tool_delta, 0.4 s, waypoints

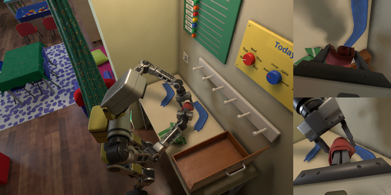R 174 1146 856, 33 27 90, 94 -11 -31, 4. L 179 1164 879, 31 87 -38, 89 -40 -20, 75. Base. Camera 1284, -9 75 65, 99 12 0

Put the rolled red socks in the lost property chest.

R500500500500500500500 L500500500500500500490 B500500500
